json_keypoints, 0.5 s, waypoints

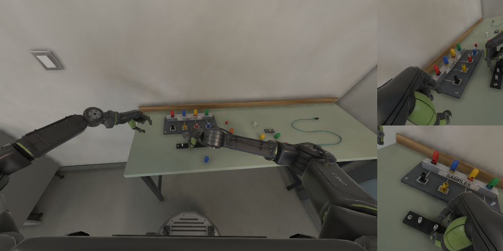R 468 -3 26, -3 32 -95, 100 10 1, 9, tips 16 30 124, 15 64 126, 7 43 74, -10 40 66, -21 39 60. L 520 220 94, 0 -45 -89, -77 57 -29, 22, tips 15 -21 124, 15 -73 125, 6 -44 74, -10 -40 66, -21 -39 60. Base. Camera 102 2 580, 66 0 -75, 1 -100 0
{"right": {"points": [471.5, -41.4, 139.9, 453.8, -4.1, 26.2, 482.7, -1.3, 26.4], "thumb": [15.6, 29.5, 124.0], "index": [15.2, 64.0, 125.6], "middle": [6.7, 43.1, 74.2], "ring": [-9.6, 40.4, 66.1], "little": [-21.0, 39.2, 59.6]}, "left": {"points": [519.5, 273.8, 200.6, 503.4, 231.7, 87.4, 535.8, 207.5, 99.7], "thumb": [14.9, -20.9, 124.0], "index": [15.0, -72.8, 125.0], "middle": [6.4, -43.5, 74.2], "ring": [-10.1, -40.3, 65.9], "little": [-21.1, -38.7, 59.9]}, "base": [0.0, 0.0, 0.000]}

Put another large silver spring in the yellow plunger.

{"right": {"points": [471.5, -41.3, 139.9, 458.4, -3.6, 26.3, 478.3, -1.6, 26.4], "thumb": [14.9, 35.5, 124.1], "index": [16.8, 51.8, 125.4], "middle": [6.6, 43.2, 73.9], "ring": [-9.7, 40.6, 66.1], "little": [-21.3, 39.6, 59.1]}, "left": {"points": [519.7, 273.8, 200.5, 503.6, 231.8, 87.3, 536.0, 207.5, 99.5], "thumb": [14.7, -21.0, 124.0], "index": [14.9, -72.6, 124.9], "middle": [6.4, -43.6, 74.4], "ring": [-10.1, -40.6, 65.1], "little": [-20.8, -38.5, 59.9]}}
